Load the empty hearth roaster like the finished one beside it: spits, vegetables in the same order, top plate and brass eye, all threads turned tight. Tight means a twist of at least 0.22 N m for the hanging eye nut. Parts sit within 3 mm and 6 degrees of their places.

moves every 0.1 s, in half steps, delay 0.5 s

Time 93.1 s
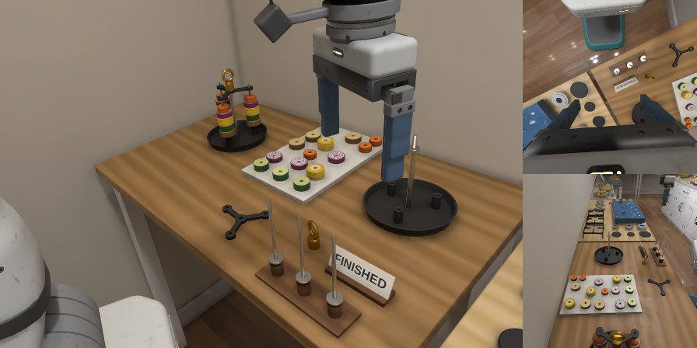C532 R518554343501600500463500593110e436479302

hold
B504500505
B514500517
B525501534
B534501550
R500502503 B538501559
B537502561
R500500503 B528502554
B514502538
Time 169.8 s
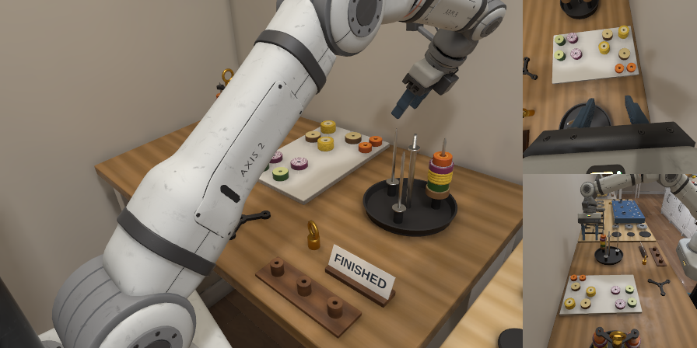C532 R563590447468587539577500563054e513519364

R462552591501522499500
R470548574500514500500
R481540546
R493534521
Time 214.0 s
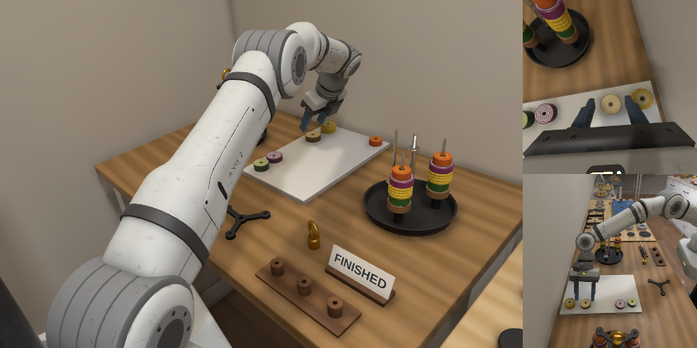C532 R519617498470586541580499560054e495542394

R500502500500500500496
hold
R500500500500500500496
hold
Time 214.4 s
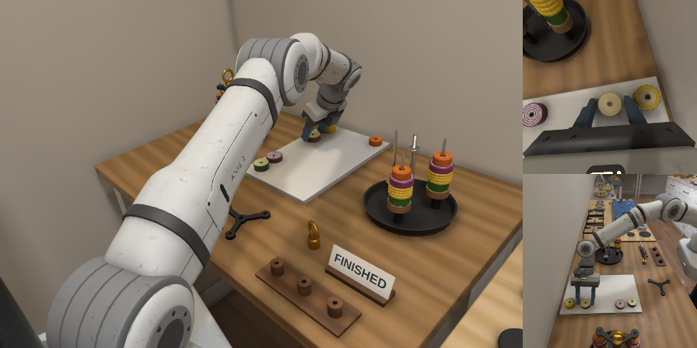C532 R519625498470586541580500560046e496546395

hold
R499478499
R498458496500498500500
R498442476500488500500
R496444452500474500500
R494452436500454500500
R491464428500440500500
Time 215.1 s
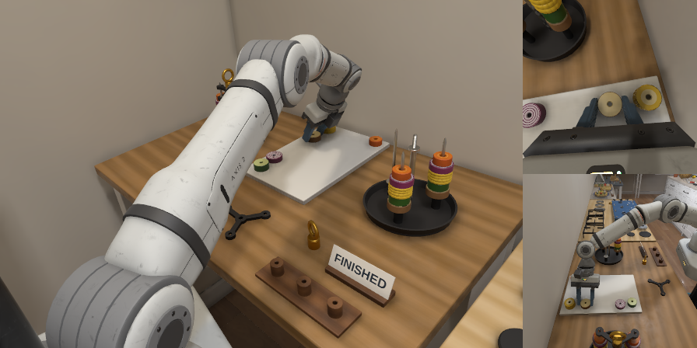C532 R519626498470586541580500560042e496546395

R491476431499432501500
R493478435499428501500
R494480439499428501500
R495480442499428501500
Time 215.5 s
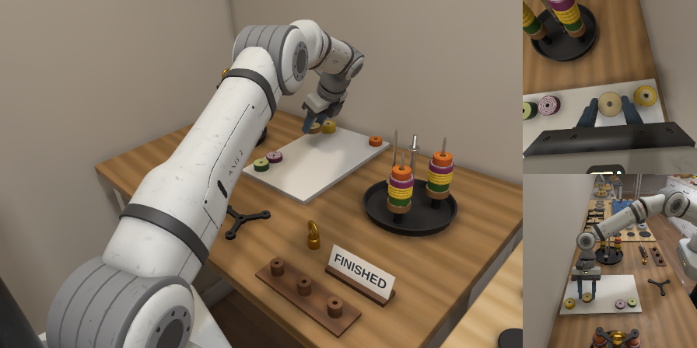C532 R518616494467586538575499566042e496539392

R496480441499428499500
R497480439499428499500
R499478441500428500500
R503478442499428501500
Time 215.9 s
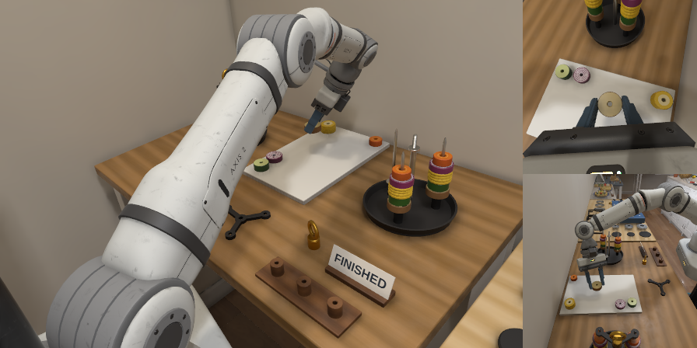C532 R517610480454586520538499592042e499537390

R506478445499430501500
R510476446499430499500
R516474449499428499500
R519472452500428500500
